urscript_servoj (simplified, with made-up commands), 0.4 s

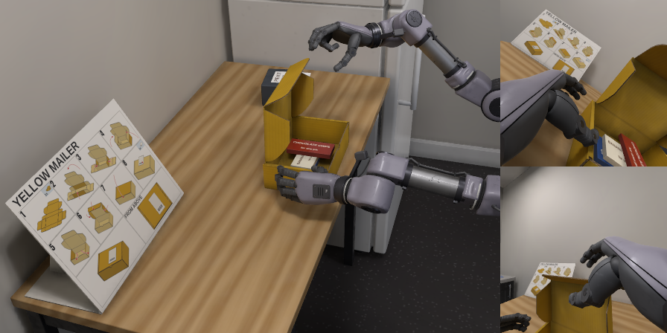R joints 10 -5 122 51 -56 -3, 561 -73 1138, 39 80 -45, 74 2 68, 64, tips 15 7 124, 24 87 126, 5 87 125, -11 40 66, -27 38 59. L joints -3 -5 102 35 -24 33, 571 156 940, 60 -74 -30, -80 -59 -14, 72, tips 15 -4 123, 25 -91 125, 5 -90 125, -15 -91 122, -37 -89 109. Torso joints 592. Base. Camera 200 1329 1809, 32 -76 -57, -94 -35 -7
right: servoj([0.1819, -0.0854, 2.1208, 0.8934, -0.9741, -0.0578])
right: rq_move(84)
right: set_thumb([0.015, 0.007, 0.124])
right: set_index([0.024, 0.087, 0.126])
right: set_middle([0.005, 0.087, 0.125])
right: set_ring([-0.011, 0.040, 0.066])
right: set_little([-0.027, 0.038, 0.059])
left: servoj([-0.0503, -0.0902, 1.7789, 0.6054, -0.4111, 0.5755])
left: rq_move(63)
left: set_thumb([0.015, -0.004, 0.123])
left: set_index([0.025, -0.091, 0.125])
left: set_middle([0.005, -0.090, 0.125])
left: set_ring([-0.015, -0.091, 0.122])
left: set_little([-0.037, -0.089, 0.109])
set_torso([0.592])
set_base([0.000, 0.000, 0.0000])

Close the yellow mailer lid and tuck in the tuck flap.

right: servoj([0.3570, -0.0692, 2.0360, 0.7534, -1.2093, 0.3013])
right: set_thumb([0.015, 0.006, 0.125])
right: set_ring([-0.012, 0.041, 0.066])
right: set_little([-0.028, 0.038, 0.059])
left: servoj([-0.0617, -0.0827, 1.7756, 0.6381, -0.4059, 0.5296])
left: rq_move(40)
left: set_thumb([0.002, 0.005, 0.119])
left: set_middle([0.005, -0.091, 0.125])
left: set_little([-0.037, -0.090, 0.109])
set_base([0.000, 0.000, -0.0001])
